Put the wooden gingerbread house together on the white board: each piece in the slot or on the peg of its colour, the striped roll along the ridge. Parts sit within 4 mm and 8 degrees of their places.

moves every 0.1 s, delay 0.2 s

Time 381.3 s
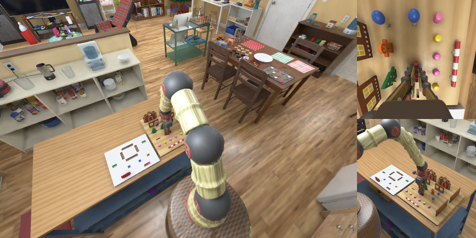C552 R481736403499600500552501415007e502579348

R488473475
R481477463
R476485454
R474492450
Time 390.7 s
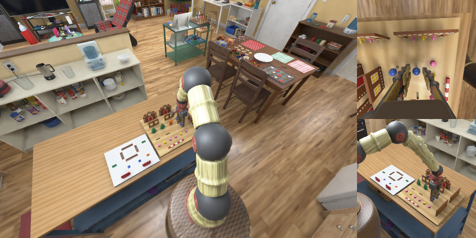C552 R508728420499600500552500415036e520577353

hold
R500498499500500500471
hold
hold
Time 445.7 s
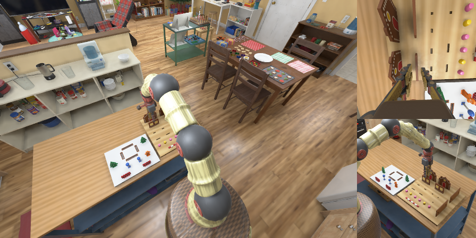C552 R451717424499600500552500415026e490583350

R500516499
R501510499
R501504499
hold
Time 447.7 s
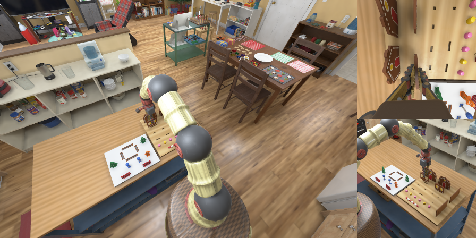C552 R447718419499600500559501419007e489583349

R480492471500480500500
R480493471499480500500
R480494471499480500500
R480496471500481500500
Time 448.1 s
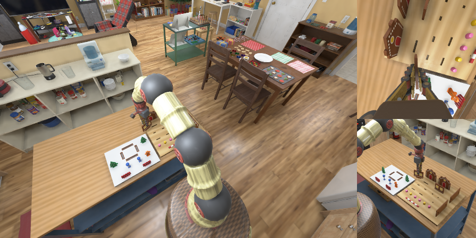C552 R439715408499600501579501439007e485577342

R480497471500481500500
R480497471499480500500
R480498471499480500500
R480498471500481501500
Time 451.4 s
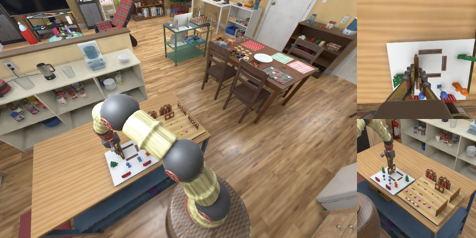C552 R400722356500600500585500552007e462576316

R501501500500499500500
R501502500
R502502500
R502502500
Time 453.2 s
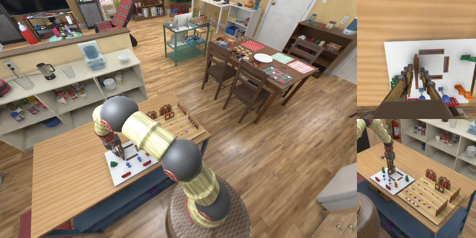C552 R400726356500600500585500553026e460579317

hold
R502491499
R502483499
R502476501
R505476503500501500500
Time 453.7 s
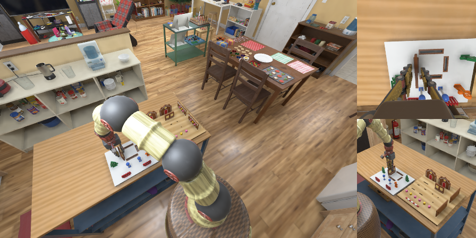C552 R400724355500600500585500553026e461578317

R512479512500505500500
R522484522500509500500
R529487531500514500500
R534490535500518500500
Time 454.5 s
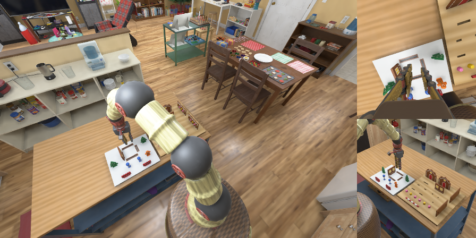C552 R417712373499600500597501525026e473570322

R536497536500519499500
R536498536500519500500
R536498536501520500500
R536497537501520500500
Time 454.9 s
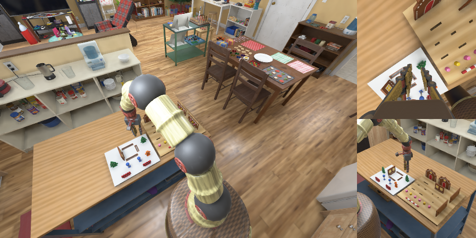C552 R431711389499600499600501496026e480569330

R535497536500519500500
R535498536500519500500
R536499536500519499500
R535498537501519499500
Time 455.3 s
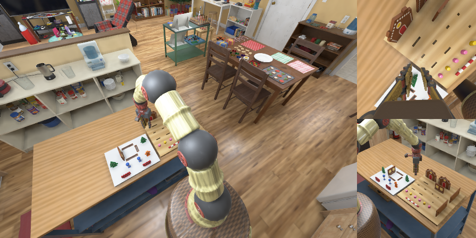C552 R447711406499600499593501464026e490572339

R535498536501520500500
R535499535501520500500
R536500536501519499500
R535501536500519499500
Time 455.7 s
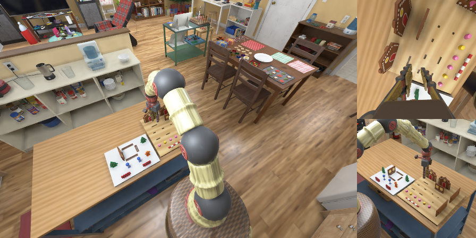C552 R460711419499600499581501442026e496574345

R533502535500519500500
R531503532501517500500
R527505526501513500500
R521506520501509499500
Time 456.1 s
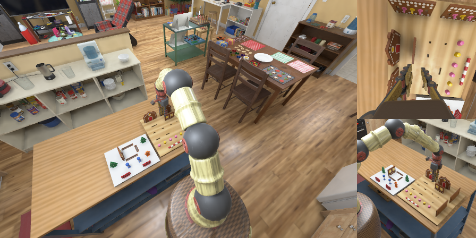C552 R475713435499600499562500421026e503580353

R513508512501505499500
R506508506
R502505501
hold
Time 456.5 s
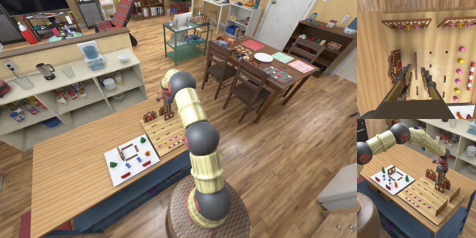C552 R482716442499600499552500415026e507586359

hold
hold
hold
R499498498
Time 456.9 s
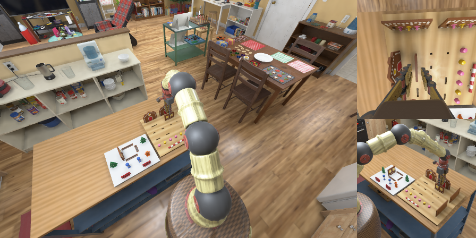C552 R483717443499600500552500415026e507587360

R498498498
hold
hold
R500497498
hold
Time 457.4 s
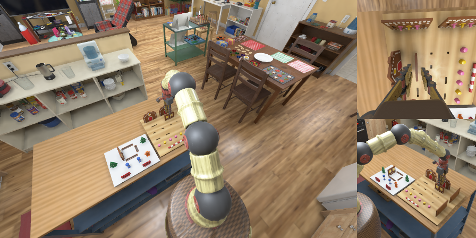C552 R482717443499600500552500415026e507587359

R500500498
R500506498
R500513499
R500518499
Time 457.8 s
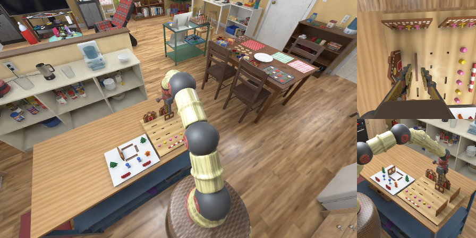C552 R482717443499600500552500415026e507587359

R500518498500500500486
R500512498
R500506498
R500501498
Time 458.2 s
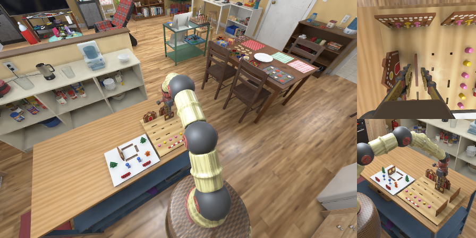C552 R482725443500600500552500415026e506592361

hold
R500498499500500500485
Re497503505
hold
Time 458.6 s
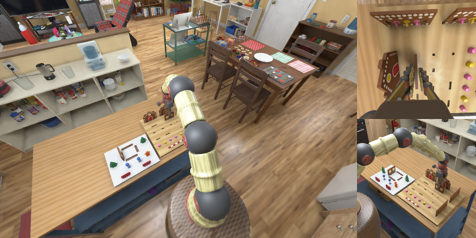C552 R482727443499600500552500415012e506593362

hold
hold
hold
hold
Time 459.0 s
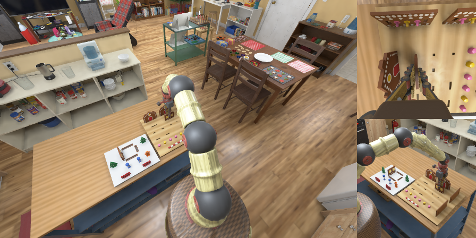C552 R482727443499600500552500415007e506593362

hold
R500491498
R499484497
R494478492500498500500
R488477484500495500500
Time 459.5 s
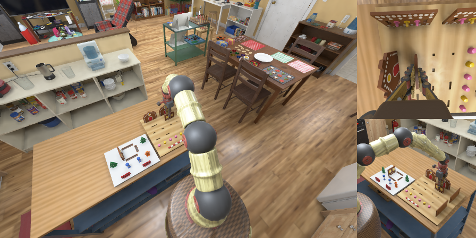C552 R482726443499600500552500415007e506592362

R482478476500490500500
R479479472500485500500
R476480470500483500500
R475481468500482500500
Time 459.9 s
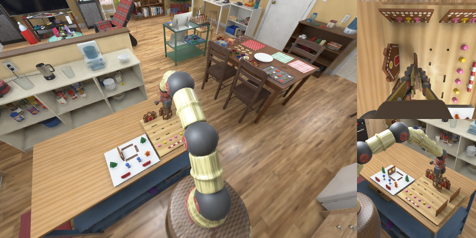C552 R478718437499600500559501419007e504584357

R474482467499481500500
R474483467499481500500
R474484467499482500500
R475484466499482500500
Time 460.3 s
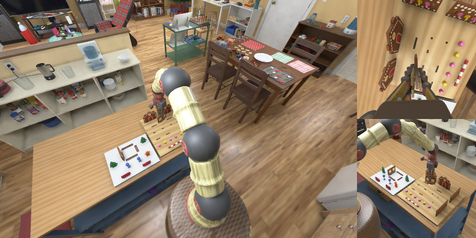C552 R467710425499600501578501437007e500575348

R474484466500481500500
R474484467500481501500
R474485467499482500500
R475486466499482500500
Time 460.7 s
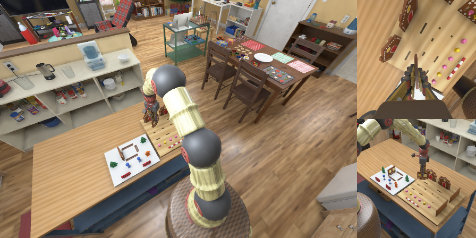C552 R455704409500600501593500464007e494566337

R474488466499481500500
R474490466499481500500
R474493466499482500500
R475497466500482501500
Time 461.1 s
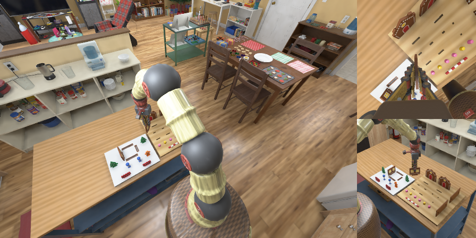C552 R445699397500600500599500488007e491562330

R475501466500482501500
R476507467499481500500
R477515470499481500500
R480523474499482501500
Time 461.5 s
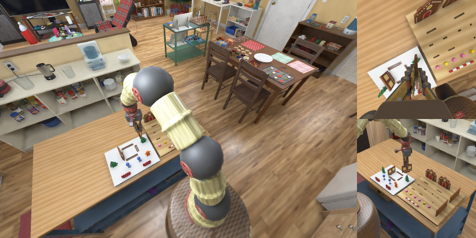C552 R433698383500600500599500515007e486559323

R486529480500483501500
R492532486500484501500
R496530492500488501500
R499527496500492501500
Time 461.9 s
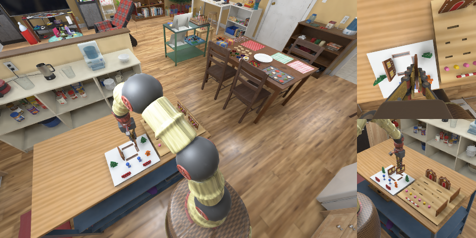C552 R425708372501600500591499541007e479564321

R500520498
R501512499
R501504500
R502500499500500500500
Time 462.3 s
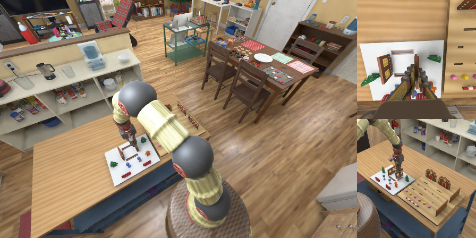C552 R423721370500600500585500552007e474571324

hold
hold
hold
hold
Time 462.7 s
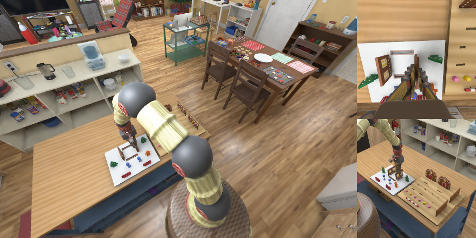C552 R423721370500600500585500552007e473572324

R502498501
R503498501
hold
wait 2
R502500500
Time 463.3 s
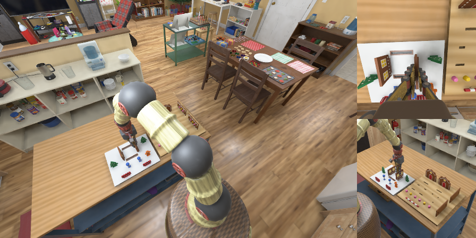C552 R423721370500600500585500552007e473572324

R502501500
R502502500
R501501500
R501501500
R501501499
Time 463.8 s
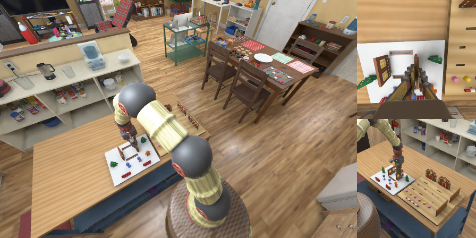C552 R423722370500600500585500552007e473572325

R502502499
R502503500
R502504500
R501504500
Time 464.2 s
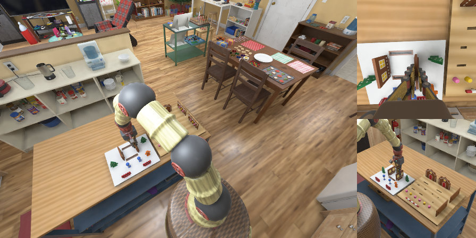C552 R423724370500600500585500552007e473573325

R501502499
hold
R502499499
hold
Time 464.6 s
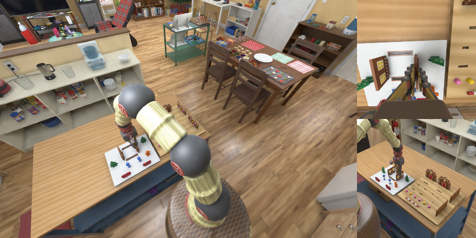C552 R423726370500600500585500552007e472574326

hold
hold
R502499500500500500519
hold
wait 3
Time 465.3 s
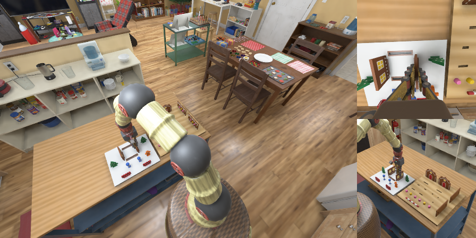C552 R423726370500600500585500552007e472575326

hold
hold
hold
hold
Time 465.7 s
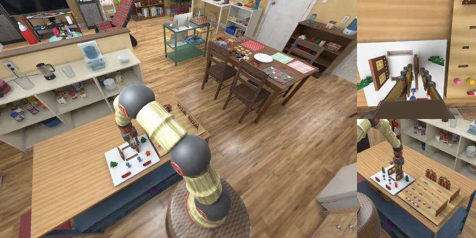C552 R423726370500600500585500552026e472575326

hold
hold
R501491499
R501483500
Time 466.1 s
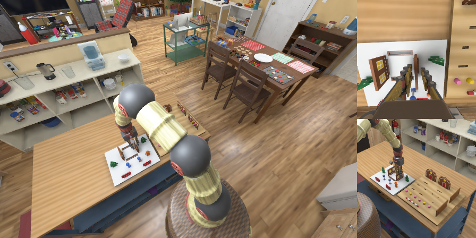C552 R423726370500600500585500552026e472575326

R501475501
R503473504500501500500
R505476511500505500500
R506481519500510500500
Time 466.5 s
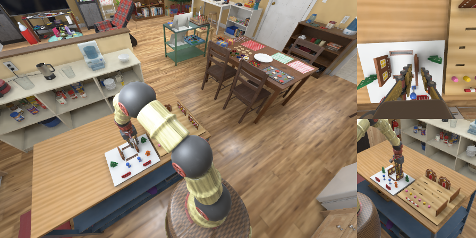C552 R423721370500600500585500552026e474571324

R507486524500515500500
R508488526500518500500
R509489526500519500500
R508489526500519500500
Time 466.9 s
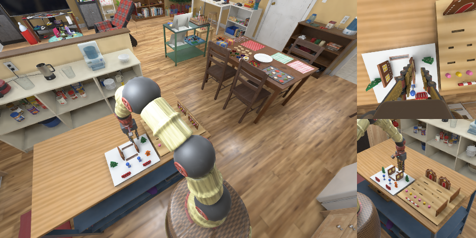C552 R425713377500600500591500540026e477568326

R509491526500519500500
R509491527500519500500
R509491527501519500500
R508492527501519500500
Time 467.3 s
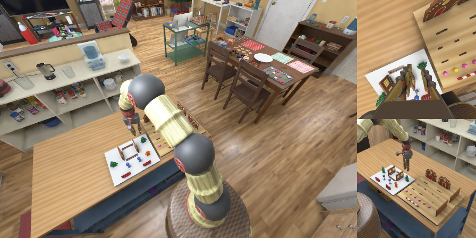C552 R428709388500600499599500513026e480569330

R509493526500520500500
R508492527500520500500
R509493527501519500500
R509493527501519500500
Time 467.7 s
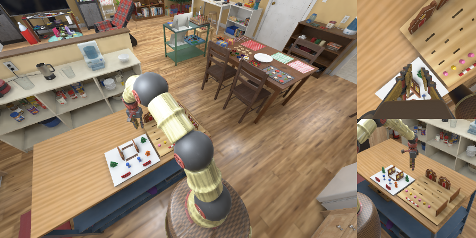C552 R431706400500600499599500484026e482571335

R509493527500519501500
R509493527500519501500
R509495527500519500500
R509495527501519500500
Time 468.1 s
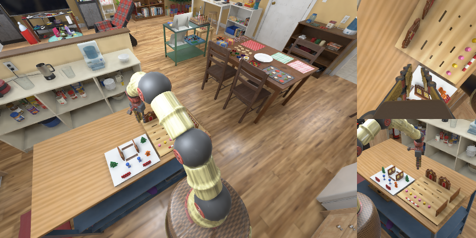C552 R434704412499600499590500457026e484574340

R508495528501519500500
R509495527500519500500
R508496526500518500500
R508498524501517500500
